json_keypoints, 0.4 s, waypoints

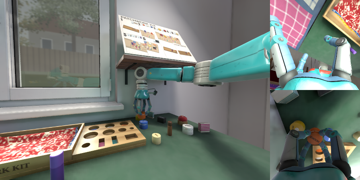R 535 -379 845, 0 0 -100, -51 86 0, 35, tips 0 -24 122, 23 0 123, 0 25 123, -25 0 123. L 441 250 968, 0 1 -100, 88 -47 0, 67, tips 0 40 124, 96 0 109, 0 -40 123, -96 0 109. Base. Head -36 2. Camera 152 -53 986, 81 -59 -4, -59 -81 0
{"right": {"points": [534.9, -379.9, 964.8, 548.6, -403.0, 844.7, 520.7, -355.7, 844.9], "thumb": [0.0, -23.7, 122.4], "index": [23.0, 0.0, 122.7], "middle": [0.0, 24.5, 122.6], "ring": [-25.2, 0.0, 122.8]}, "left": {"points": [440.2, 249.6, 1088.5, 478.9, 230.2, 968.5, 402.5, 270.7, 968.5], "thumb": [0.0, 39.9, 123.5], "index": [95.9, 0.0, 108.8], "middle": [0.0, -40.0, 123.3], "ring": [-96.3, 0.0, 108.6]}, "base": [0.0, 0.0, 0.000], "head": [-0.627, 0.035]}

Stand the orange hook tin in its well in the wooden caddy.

{"right": {"points": [536.2, -316.2, 964.1, 546.0, -333.8, 844.1, 525.5, -299.4, 844.0], "thumb": [0.0, -3.2, 111.7], "index": [-7.9, 0.0, 104.7], "middle": [0.0, -6.3, 104.6], "ring": [5.7, 0.0, 104.9]}, "left": {"points": [440.2, 249.7, 1088.5, 478.8, 230.3, 968.5, 402.6, 270.7, 968.4], "thumb": [0.0, 40.0, 123.5], "index": [96.1, 0.0, 108.6], "middle": [0.0, -40.1, 123.2], "ring": [-95.8, 0.0, 108.4]}}
